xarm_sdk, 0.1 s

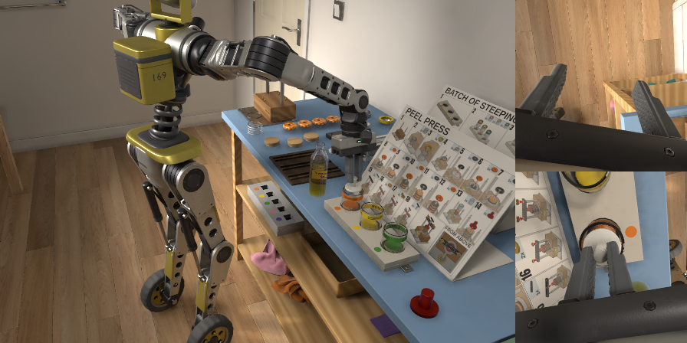R 202 -605 116, -7 -19 -98, -95 32 0, 14. L 384 367 170, 26 32 -91, 78 -62 0, 72. Base. Camera -677 -1198 716, 58 65 -49, 75 -66 0
right.set_servo_cartesian([202.0, -605.1, 116.0, 179.8, -11.9, -108.9])
right.set_gripper_position(110)
left.set_servo_cartesian([383.6, 366.6, 169.9, 179.9, -24.2, 51.7])
left.set_gripper_position(557)
base.move(0.0, 0.0, 0.0)

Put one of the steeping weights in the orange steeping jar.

right.set_servo_cartesian([202.0, -605.1, 104.0, 179.8, -11.9, -108.9])
right.set_gripper_position(58)
